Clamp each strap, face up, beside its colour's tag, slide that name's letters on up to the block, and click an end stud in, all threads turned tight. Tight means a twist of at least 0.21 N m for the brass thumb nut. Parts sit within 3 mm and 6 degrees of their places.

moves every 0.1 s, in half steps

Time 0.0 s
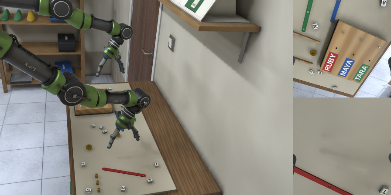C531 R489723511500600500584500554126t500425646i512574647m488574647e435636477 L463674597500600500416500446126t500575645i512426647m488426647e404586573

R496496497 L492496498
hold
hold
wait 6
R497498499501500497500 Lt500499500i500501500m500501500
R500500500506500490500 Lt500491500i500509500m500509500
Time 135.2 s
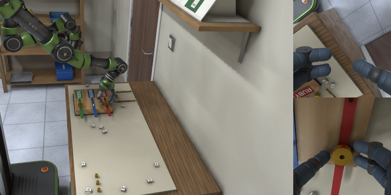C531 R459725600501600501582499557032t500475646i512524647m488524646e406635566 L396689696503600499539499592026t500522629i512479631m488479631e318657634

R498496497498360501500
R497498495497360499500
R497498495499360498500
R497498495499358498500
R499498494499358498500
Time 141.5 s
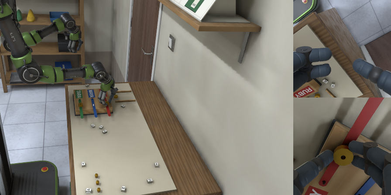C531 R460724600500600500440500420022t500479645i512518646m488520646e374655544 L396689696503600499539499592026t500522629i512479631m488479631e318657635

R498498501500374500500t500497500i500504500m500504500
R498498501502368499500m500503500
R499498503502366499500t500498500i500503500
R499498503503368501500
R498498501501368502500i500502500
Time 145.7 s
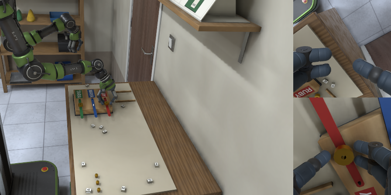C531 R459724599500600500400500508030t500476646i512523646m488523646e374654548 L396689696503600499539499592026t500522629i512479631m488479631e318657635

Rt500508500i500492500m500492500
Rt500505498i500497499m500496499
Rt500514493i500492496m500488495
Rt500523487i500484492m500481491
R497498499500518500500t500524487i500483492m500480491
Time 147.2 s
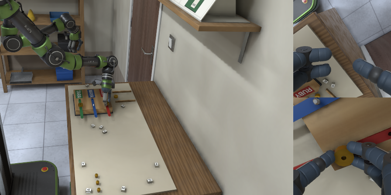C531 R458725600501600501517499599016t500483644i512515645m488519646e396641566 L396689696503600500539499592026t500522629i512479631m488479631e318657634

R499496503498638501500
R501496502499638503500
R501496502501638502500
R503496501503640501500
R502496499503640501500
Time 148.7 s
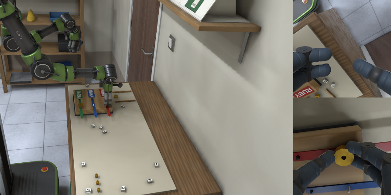C531 R459725601500600499523499403016t500483644i512514645m488518646e386651548 L396689696503600499539499592026t500522629i512479631m488479631e318657634

hold
hold
R500496496502536499500
R500496496502562499500
R500496496502560499500
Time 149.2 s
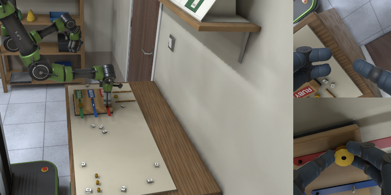C531 R460725601500600500506500400016t500483644i512513645m488518646e384652547 L396690696503600499539499592026t500522629i512479631m488479631e318657634

R498496497502536499500
hold
hold
hold
hold
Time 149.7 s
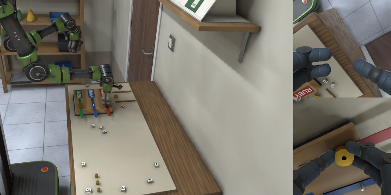C531 R460725601500600500491500400016t500483644i512513645m488518646e381653546 L396690696503600499539499592026t500522629i512479631m488479631e318657634

R497496495499520498500
R497496495499536498500
R497496495500548500500t500524488i500487495
R497496495500548500500
R497496495502536499500
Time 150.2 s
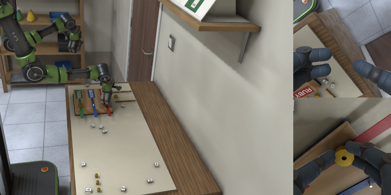C531 R460725600500600500467500405016t500483644i512513645m488519646e378654545 L396690696503600499539499592026t500522629i512479631m488479631e318657634

hold
hold
Rt500525488i500490495m500476489
R494496497500504500500
hold
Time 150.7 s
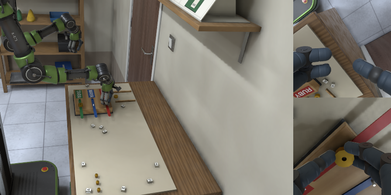C531 R460725600500600500462500408015t500483644i512511645m488519646e377654544 L396690696503600499539499592026t500522629i512479631m488479631e318657634

hold
hold
Lt500502503i500498502m500498502
Lt500514511i500487510m500487510
Lt500533518i500468517m500468517
Lt500544514i500459514m500459514
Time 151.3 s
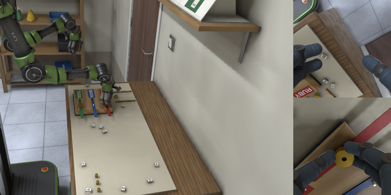C531 R460725600500600500461500408015t500483644i512511645m488519646e377654544 L396690696503600499539499592069t500544645i512458645m488458645e318657634

Lt500538505i500465506m500465506
Ri500491496m500475489 Li500480500m500480500
Lt500510498i500488498m500487498
hold
Lm500496499
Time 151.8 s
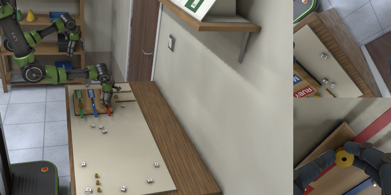C531 R460725600500600500461500408015t500483644i512511645m488519646e377654544 L396690696503600499539499592126t500575646i512427647m488426647e318657634

Rt500513495i500496498m500487495 L503500494500488500500t500492500i500508500m500509500
Rt500499500i500499500m500499500 L515506485500470500500t500488500i500511500m500512500
Rt500499500i500502500m500501500 L532516471500440500500i500510499m500510499
Rt500498500i500503500m500502500 L548524459500412500500t500490499i500509499m500510499
R496486497t500498500i500504500m500504500 L561530453502390495500t500490499i500510499m500511499
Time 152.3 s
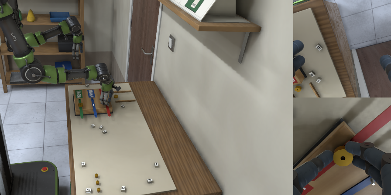C531 R460724600500600500461500408021t500479645i512513645m488521646e377654544 L402693691503600500503500600102t500561646i512441647m488442647e322658638

R500466496t500495500i500511500m500506500 L566530450503382485500t500489500i500512500m500512500
R512436484499500498500t500493500i500513501m500504500 L561530450506386469500t500488500i500512500m500512500
R526408469498500497500t500495500i500511501 L553526452508396452500t500488500i500513500m500513500
R542386452495498496500i500505501m500501500 L548526455504402441500t500488500i500512500m500512500
R553370439494498494500 L548526455492402436500t500488500i500512500m500512500
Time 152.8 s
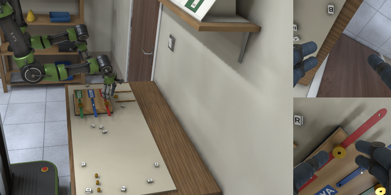C531 R465708595502600499462500408036t500473645i512526646m488525646e377654543 L415699681527595513432509572066t500543646i512460646m488460646e330658640

R558362431494498494500 L554530454478398439500t500488500i500512500m500512500
R561358429494500494500 L561532450463394445500t500488500i500512500m500512500
R564358430494500494500 L568534449450390455500t500499500i500501500m500501500
R564358430494500494500 L571534447438388466500t500494499i500504499m500504499
R562358431494500494500 L571534447430388477500t500498500i500501500m500501500
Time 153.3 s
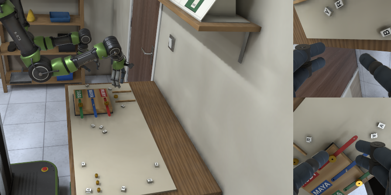C531 R479678580507600495462498408036t500473645i512526646m488526646e388651543 L430706670547587516413548496044t500532645i512470646m488470646e334657641

R561358429494500494500 L572532448428388490500t500493499i500505500m500505500
R561356429494498494500 L572532448431388504500t500498500i500502500m500502500
R561356429493498495500 L573530450435386523500t500497500i500502500m500502500
R561360432493498495500 L570526452444392540500t500492498i500506499m500506499
R556368437494500494500 L564522458457400554500t500498500i500502500m500501500
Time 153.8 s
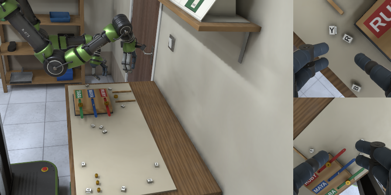C531 R492648565511599491463496407036t500473645i512526646m488526646e406642542 L445714659526596507448520417032t500524644i512475646m488475646e353653647

R548388446494500494500 L562522459466402553500t500494499i500505499m500505499
R534414458 L563524456475394541500t500504502i500498501m500498501
R519446473 L566528450484382525500t500504501
R506470485 L568532446492372511500t500504501i500498501
L569534443499368503500
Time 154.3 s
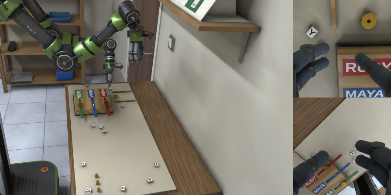C531 R499634558513599489463495407036t500473645i512526646m488526646e417633540 L458720649498600500525500403035t500527646i512474647m488474647e371645649

L568532446501370497500
L561528453500388496500
L549522464502412495500
L533514477502444495500
L517506489503470496500
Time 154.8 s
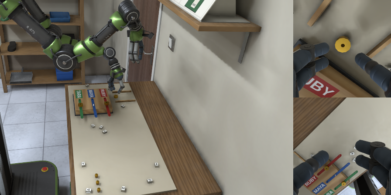C531 R499634558513599489463495407036t500473645i512526646m488526646e418633540 L470726640499600500581500441035t500527646i512474647m488474647e372645644

hold
hold
hold
hold
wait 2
R498498501
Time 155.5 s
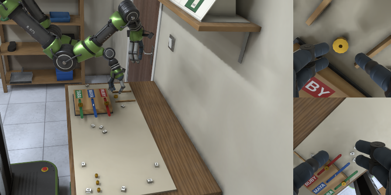C531 R499634558513599489463495407036t500473645i512526646m488526646e418633540 L470726640500600500582500443035t500527646i512474647m488474647e372645643

R497498504
hold
R497498502
hold
hold
L498512501
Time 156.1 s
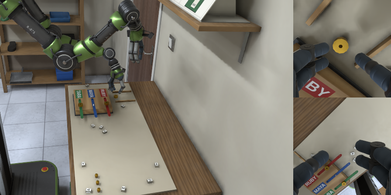C531 R499634558513599489463495407036t500473645i512526646m488526646e418633540 L470726640500600500582500443035t500527646i512474647m488474647e372645643

L497528504
L497540504
L497542504
L497538502
L497528502
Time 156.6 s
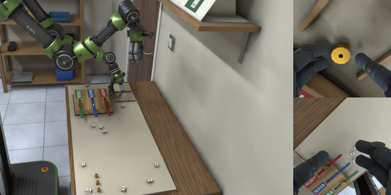C531 R499634558513599489463495407036t500473645i512526646m488526646e418633540 L470734641500600500582500443035t500527646i512474647m488474647e376643644

L496516500
hold
hold
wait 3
Lt500491500i500509500m500509500
Lt500498500i500502500m500502500
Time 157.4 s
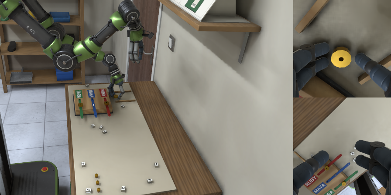C531 R499634558513599489463495407036t500473645i512526646m488526646e418633540 L470736641500600500582500443035t500527646i512474647m488474647e377642644

Lt500494498i500505498m500505498
Lt500494500i500506500m500506500
Lt500496500i500505500m500505500
Lt500500501
Lt500498499i500501499m500502499
Lt500492497i500504498m500505498
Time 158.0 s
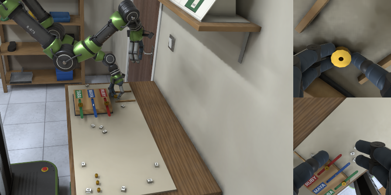C531 R499634558513599489463495407036t500473645i512526646m488526646e418633540 L470736641500600500582500443021t500520646i512482647m488481647e377642644

Lt500487495i500508497m500508497
Lt500487495m500509497
L498486501i500509498m500510497
L500468500i500509497
L495440496
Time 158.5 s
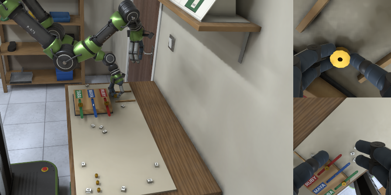C531 R499634558513599489463495407036t500473645i512526646m488526646e418633540 L470734641500600500582500443018t500518644i512483646m488481647e376643644

L489416488
L471412461500498500500
L449428425500496500500
L429454393
L418476374498496501500
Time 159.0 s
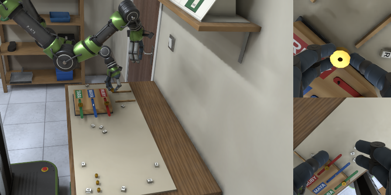C531 R499634558513599489463495407036t500473645i512526646m488526646e418633540 L463719630500600500583500444018t500518644i512483646m488481647e363650639

L415488369
L417496368498496501500
L420498373
L423498383500498500500
L434498402500498500500
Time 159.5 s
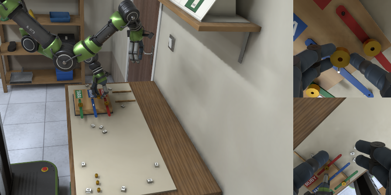C531 R499634558513599489463495407036t500473645i512526646m488526646e418633540 L446718603500600500584500446018t500518644i512483646m488481647e348655634

L450498427
L469500453
hold
L493498492
hold
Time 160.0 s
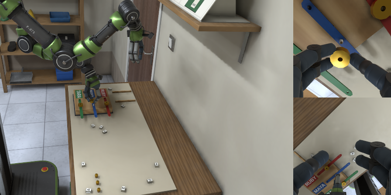C531 R499634558513599489463495407036t500473645i512526646m488526646e418633540 L440718592500600500585500447018t500518644i512483646m488481647e344656632

hold
hold
L503506510500494500500
L507512517500488500500
L508516518500488500500
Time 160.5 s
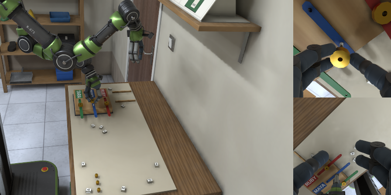C531 R499634558513599489463495407036t500473645i512526646m488526646e418633540 L441719594500600500587500450018t500518644i512483646m488481647e344656632

L505514513t500492498i500507498
L502514508t500494498i500505498m500508497
L499514503
L498514501t500493498
L498514501t500492498
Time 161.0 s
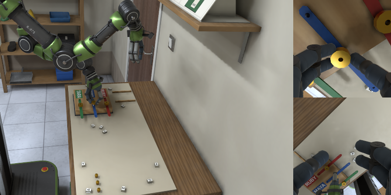C531 R499634558513599489463495407036t500473645i512526646m488526646e418633540 L442723595500600500588500452019t500519645i512483646m488482646e345655632

hold
L498504501
L498500501499500498500
hold
hold
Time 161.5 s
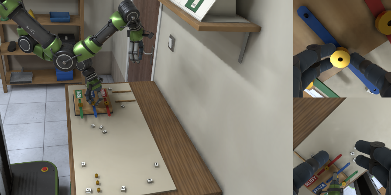C531 R499634558513599489463495407036t500473645i512526646m488526646e418633540 L442724595500600500588500452019t500518645i512483646m488481646e345655632

hold
L498500501500538500500
L497500499500578500500
L496500500500612500500
L496500500500626500500t500491497
